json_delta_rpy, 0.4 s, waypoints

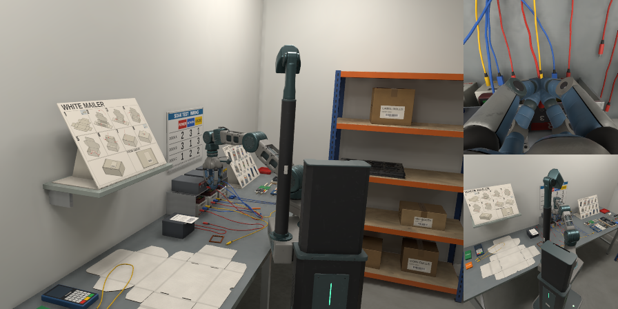R 531 453 158, -3 -6 -100, -36 93 -5, 0, tips 0 -8 160, 9 0 161, 0 7 160, -9 0 160. Base. Camera -1463 370 731, 98 0 -20, 0 -100 3

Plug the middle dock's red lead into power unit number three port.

{"arm": {"position": {"x": 4.0, "y": 9.2, "z": 3.2}, "rotation": {"roll": 3.9, "pitch": -1.9, "yaw": 0.1}, "thumb": {"thumb_x": 0.0, "thumb_y": 43.0, "thumb_z": -37.3}, "index": {"index_x": -56.3, "index_y": 0.0, "index_z": -60.7}, "middle": {"middle_x": 0.0, "middle_y": -53.5, "middle_z": -58.6}, "ring": {"ring_x": 53.2, "ring_y": 0.0, "ring_z": -57.6}}, "base": {"forward": 0.0, "left": 0.0, "turn_left": 0.1}}
